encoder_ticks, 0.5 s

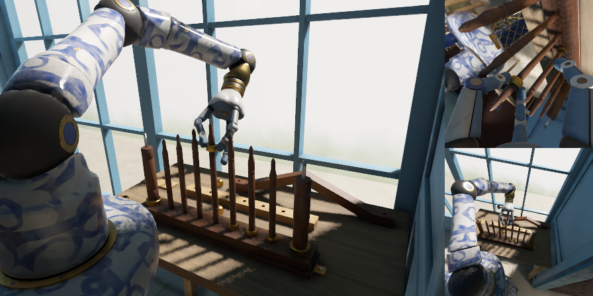R joints -31 61 -56 79 24 106 25, 432 -26 240, -73 -9 -68, 44 -83 -36, 60, tips 0 -24 146, 62 36 147, -13 13 146. Torso joints 570. Base. Camera -115 -400 473, 79 51 -34, 53 -85 -4
1695,2746,1409,2944,2320,3252,2327,60,0,-24,146,62,36,147,-13,13,146,570,0,0,2048

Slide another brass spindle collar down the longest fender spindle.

1721,2867,1467,2937,2398,3146,2346,45,0,-19,144,62,36,147,-9,7,144,570,0,0,2048
